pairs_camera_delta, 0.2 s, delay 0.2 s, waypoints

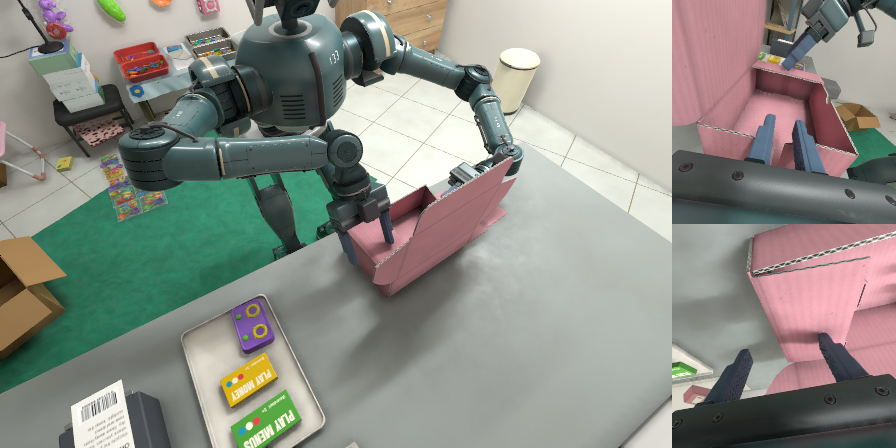R 70 48 668, 29 86 43, 83 -45 33, 80. L 245 -35 764, -80 57 -18, -57 -64 51, 22. Base. Camera 661, -2 -61 -79

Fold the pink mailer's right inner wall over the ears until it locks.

R: position x=-1 y=+30 z=+33 rotation rx=+2.1 ry=+2.3 rz=-2.0 grip=+1 | L: position x=+1 y=+7 z=+11 rotation rx=+1.0 ry=+0.6 rz=+0.8 grip=+2 | base forward=+0 left=+0 turn_left=+0.0
